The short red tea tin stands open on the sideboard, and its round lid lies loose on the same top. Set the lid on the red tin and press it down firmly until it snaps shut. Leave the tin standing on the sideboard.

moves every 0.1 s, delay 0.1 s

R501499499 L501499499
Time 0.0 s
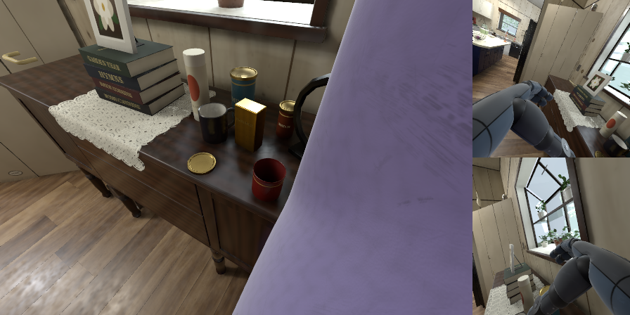C545 R548507352413548514495464593083t517489604i526592607m507592607e602427318 L429520242536544582591501460083t517511604i526408607m507408607e466539137

R501499498
R497500498 L500499499
R493502498500498500500
R489505498501497499500e496507509 L500499499
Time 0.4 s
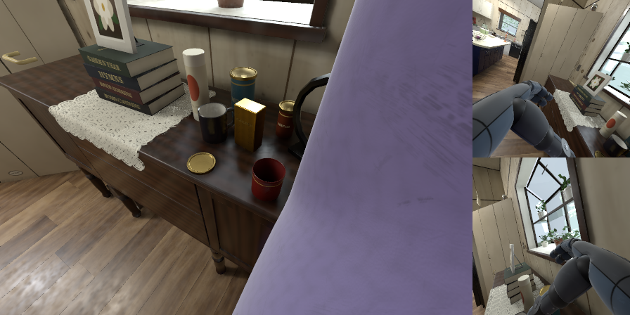C545 R546508352413548513494464593083t517489604i526592607m507592607e602427318 L428520242536544582591501459083t517511604i526408607m507408607e466539137

R484508497501497499500e494510514
R480511495500496499500e494513516
R476513494501495499500e494516517
R472514492501495499500e492520519
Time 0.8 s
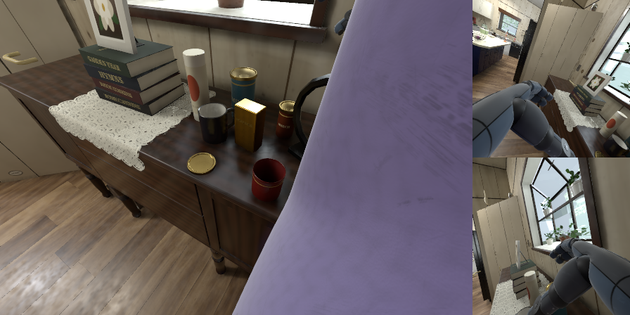C545 R539513351413549509489463592083t517489604i526592607m507592607e600431323 L429520242536544582591501459083t517511604i526408607m507408607e466539137

R469515490501495500500e491523520
R467517487500494500500e491527520
R465518485500494500500e492531519
R465517483500495501500e490534519
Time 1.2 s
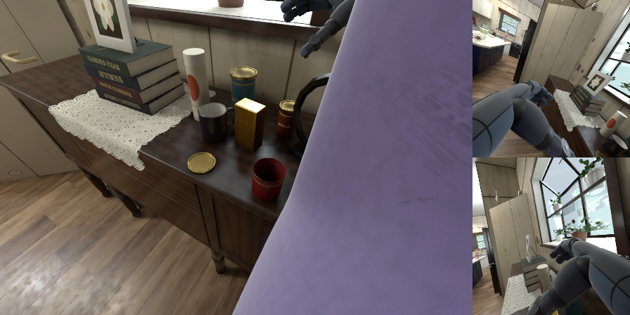C545 R525520346413549502481463591083t517489604i526592607m507592607e597441332 L429520242536544582591501460083t517511604i526408607m507408607e466539137

R464516480500497501500e490538517
R464515479500498501500e492541514
R465513478499498502500e495543510
R468511479499499502500e495544507
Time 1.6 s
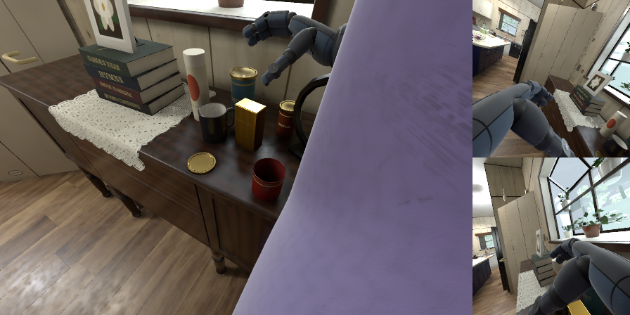C545 R509528338412547498478463590083t517489604i526592607m507592607e593458339 L429520242536544582591501460083t517511604i526408607m507408607e466539137

R470509480499501502500
R472507482498503502500
R475504485498504502500e500547493
R479503489497505501500e504544489
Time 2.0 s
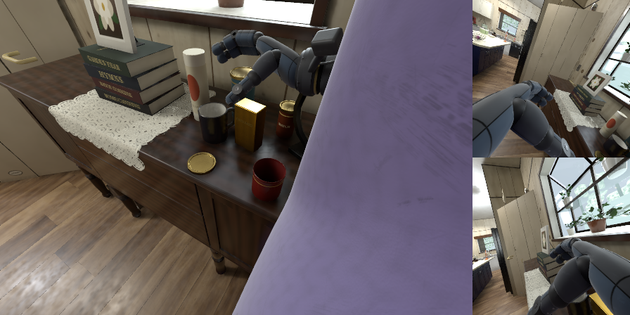C545 R495532330410545499481464592083t517489604i526592607m507592607e591478340 L429520242536544582591501460083t517511604i526408607m507408607e466539137

R484503492497506500500e505543485
R488501496497507500500e505541482
R492501500497508499500e506537479
R496502503497508498500e507534477
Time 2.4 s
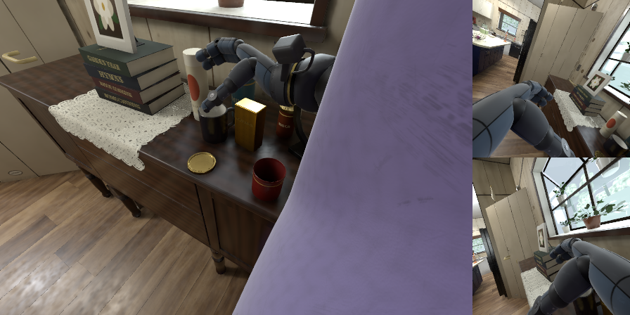C545 R488533329411545506491469595083t517489604i526592607m507592607e593497334 L429520242536544582591501459083t517511604i526408607m507408607e466539137

R500503505497508498500e508531475
R503503507497509498500e508528474
R506503509497509497500e508523475
R509504509497508497500e508520476
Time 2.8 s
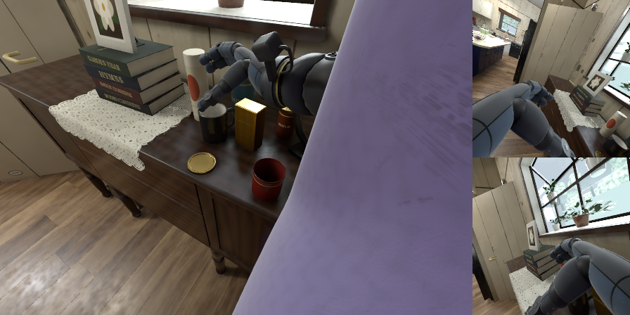C545 R489536332414549515502474597083t517489604i526592607m507592607e596511324 L429520242536544582591501459083t517511604i526408607m507408607e466539137

R510504509497507497500e508517477
R510504508498506497500e507514478
R510504507498506497500e505511481
R510504506498505497500e504509485
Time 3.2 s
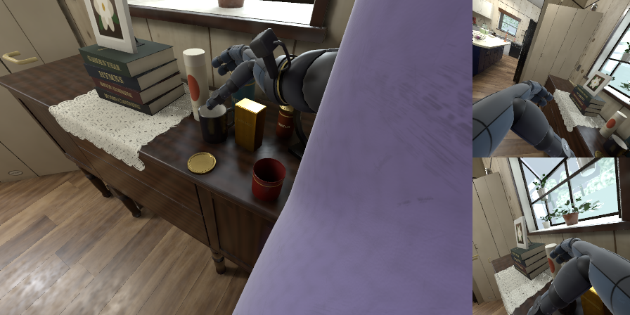C545 R493539336419554521511478597083t517489604i526592607m507592607e600518314 L429520242536544582591501459083t517511604i526408607m507408607e466539137

R508502505499504498500e504507488
R506501503e503504491
R504500501500501500500e501502495
hold
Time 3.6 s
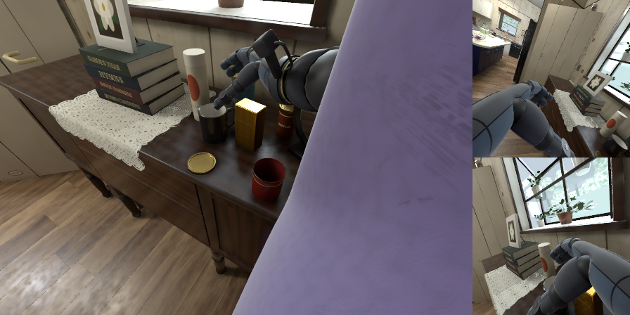C545 R496540338421557524515479597083t517489604i526592607m507592607e602521308 L429520242536544582591501459083t517511604i526408607m507408607e466539137

hold
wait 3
R502498498
hold
R501498498
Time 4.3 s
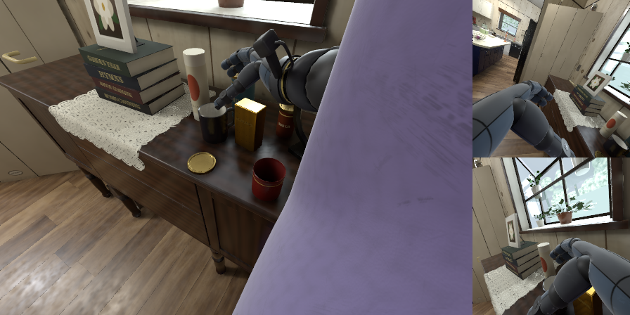C545 R496540338421557524515479597083t517489604i526592607m507592607e602521308 L429519242536544582591501459083t517511604i526408607m507408607e466539137

hold
hold
R495506499498502499500
R488516499497504497500
R482525500496506496500
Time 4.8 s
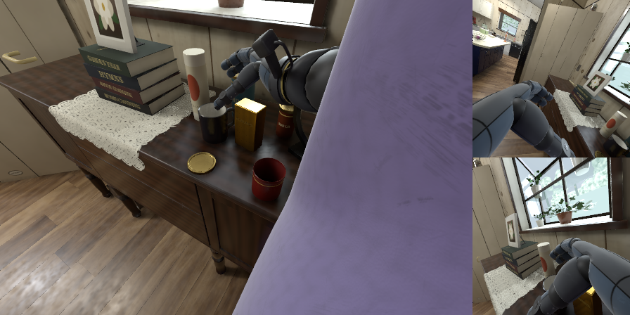C545 R495541338422557525516480597083t517489604i526592607m507592607e600522308 L429519242536544582591501459083t517511604i526408607m507408607e466539137

R479532500495507496500
R479536499495508495500
R482538499495508495500
R486539500495507495500
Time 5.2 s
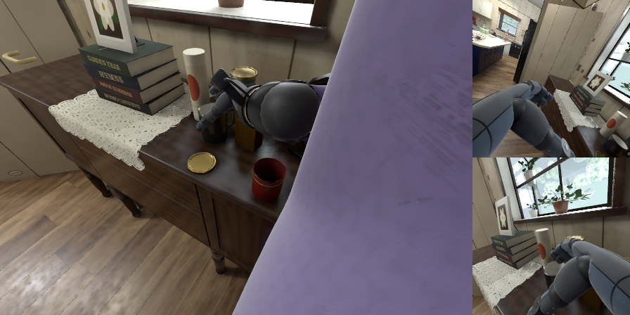C545 R486555338428564528524486596083t517489604i526592607m507592607e587533303 L429520242536544582591501460083t517511604i526408607m507408607e466539137

R489540501495507495500
R492537501495506496500
R494531501496505497500
R497523501
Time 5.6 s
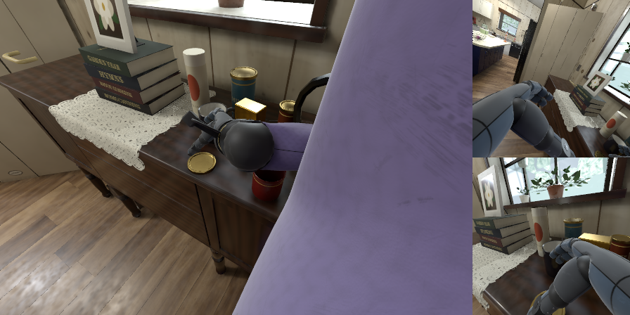C545 R481572338436571530533490594083t517489604i526592607m507592607e576540297 L429519242536544582591501460083t517511604i526408607m507408607e466539137

R499516500499501500500
R501508500
hold
L501499499
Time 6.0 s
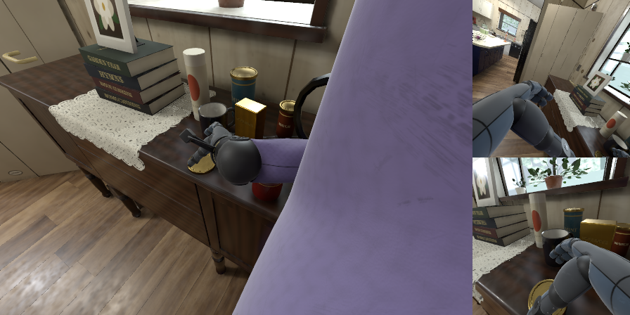C545 R480580338438572530535492593083t517489604i526592607m507592607e573542295 L429519242536544582591501460083t517511604i526408607m507408607e466539137

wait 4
R501499500
hold
hold
hold
R500500499
R499502499
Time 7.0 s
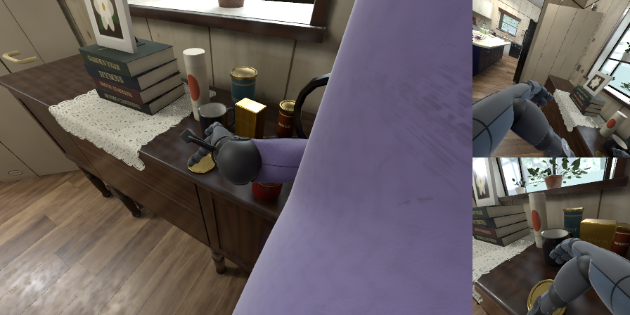C545 R480580338438572530535492593083t517489604i526592607m507592607e573542295 L429520241536544582591501459083t517511604i526408607m507408607e466539137

R499504499
R499504500
R499504499
R499504499
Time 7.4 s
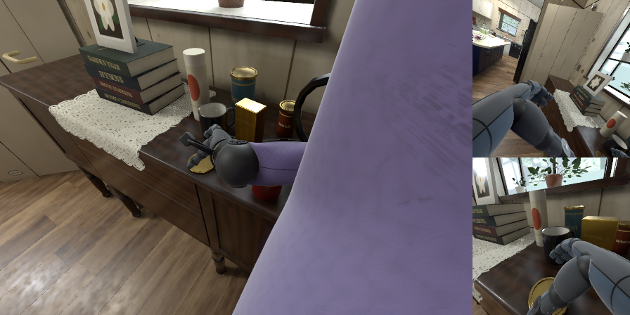C545 R479582338438572530535492593083t517489604i526592607m507592607e572542295 L429520241536544582591501459083t517511604i526408607m507408607e466539137

R500504499
R500504500
R500505500
R499504499
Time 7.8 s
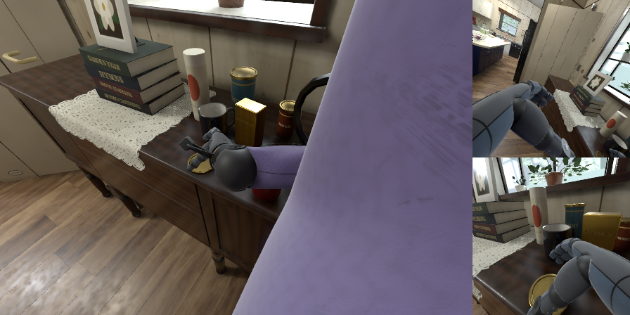C545 R479585338438572530535492593083t517489604i526592607m507592607e571542294 L429520241536544582591501459083t517511604i526408607m507408607e466539137

R499503499
R500504500
R500504500
R500504499
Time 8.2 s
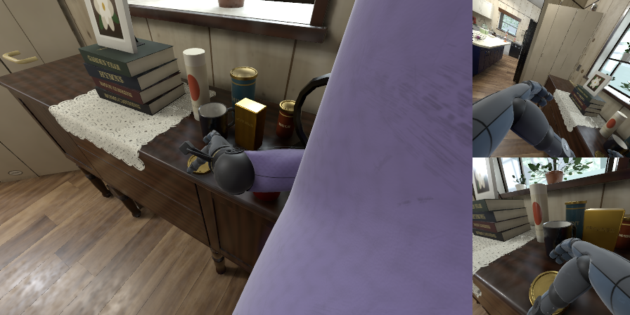C545 R478587338438572530535492593083t517489604i526592607m507592607e570543294 L429520241536544582591501459083t517511604i526408607m507408607e466539137

R501504499
R501505499
R500505499
R500504499
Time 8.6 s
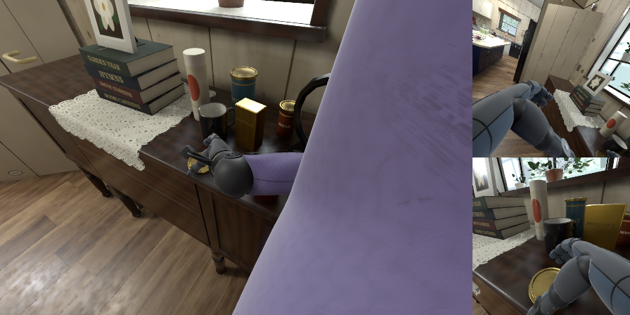C545 R478590338438572530535492593083t517489604i526592607m507592607e569543294 L429520241536544582591501459083t517511604i526408607m507408607e466539137

R501504500
R501504500
R501504500
R501504499
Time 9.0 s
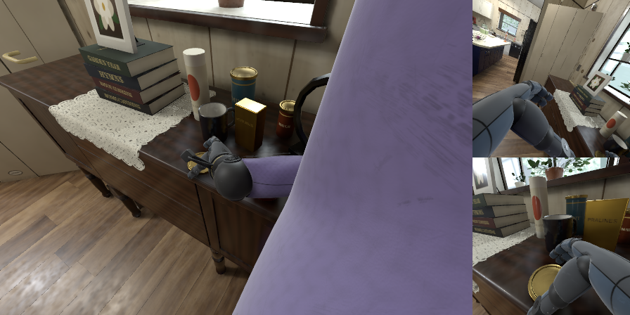C545 R478592338438572530535492593083t517489604i526592607m507592607e569543293 L429520241536544582591501459083t517511604i526408607m507408607e466539137

R501499499
hold
hold
Rt499500500
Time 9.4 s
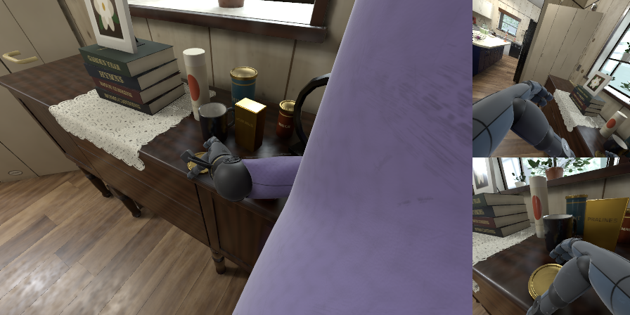C545 R478592338438572530535492593083t518489604i526592606m507592606e568543293 L429520242536544582591501459083t517511604i526408607m507408607e466539137

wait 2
Rt499505501i500495500m500495500
hold
Ri500495500m500495500
Rt499507500i500494500m500494500
Rt499507500i500494500m500494500
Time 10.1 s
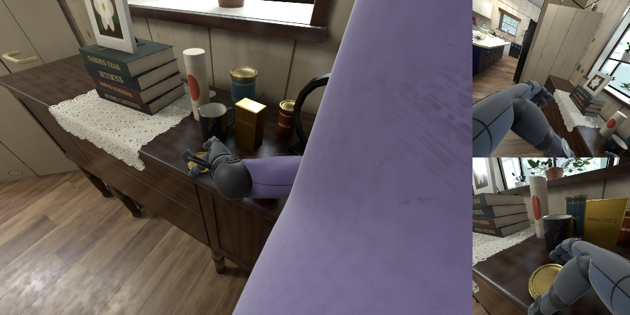C545 R478592338438572530535492593079t517493605i526588606m507588606e569543293 L429520242536544582591501459083t517511604i526408607m507408607e466539137

Rt500502500i500494500m500494500
Ri500494501m500494501
Rt500501501i500494501m500499501
Ri500494501
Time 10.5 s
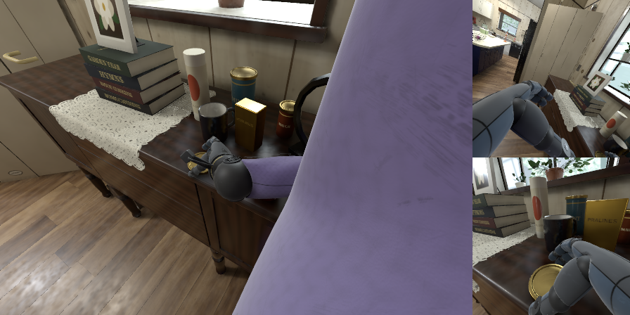C545 R478592338438572530535491593074t517494605i526584606m507584606e569543293 L429520242536544582591501459083t517511604i526408607m507408607e466539137

Ri500495500m500501500
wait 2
Ri500499500
Rt499508501i500496500m500498500
Rt500514502i500492500m500495500
Rt500518502i500488500m500493500
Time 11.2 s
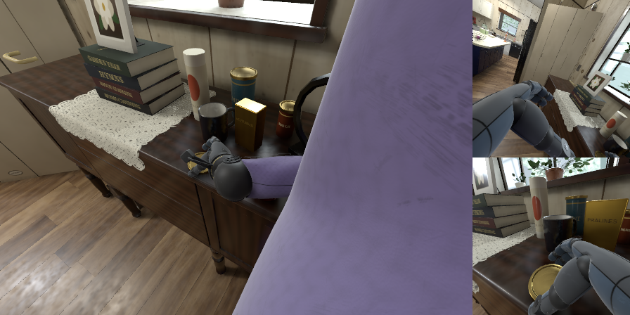C545 R478592338438572530535492593074t517494605i526583606m507583606e568543293 L429520242536544582591501459083t517511604i526408607m507408607e466539137

R501499500
R501493500i500488500m500493500
R501486500499501499500
R503477499
